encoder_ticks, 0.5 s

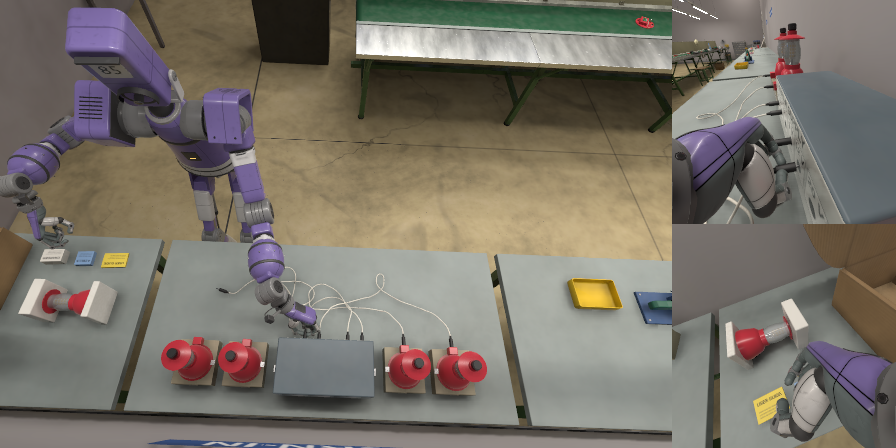R joints -11 52 40 119 77 -80 56, 340 -369 172, -2 70 -72, 74 -47 -48, 11, tips 17 28 106, 17 66 108, 6 43 74, -10 40 66. L joints 53 12 10 63 -29 -68 96, 616 441 51, 49 2 -87, 9 -100 3, 0, tips 15 -36 106, 18 -56 109, 7 -45 63, -10 -43 56. Torso joints 478. Base. Camera 834 515 1254, -48 1 -88, -3 100 3
1927,2644,2497,3403,2928,1138,2683,11,17,28,106,17,66,108,6,43,74,-10,40,66,2651,2181,2158,2767,1716,1276,3145,0,15,-36,106,18,-56,109,7,-45,63,-10,-43,56,478,0,0,2048

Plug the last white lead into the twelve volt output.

1931,2648,2490,3399,2927,1141,2685,12,17,28,106,17,65,108,6,43,74,-10,40,65,2706,2174,2148,2681,1678,1285,3196,0,22,-63,86,25,-29,85,7,-45,63,-10,-43,56,478,0,0,2048
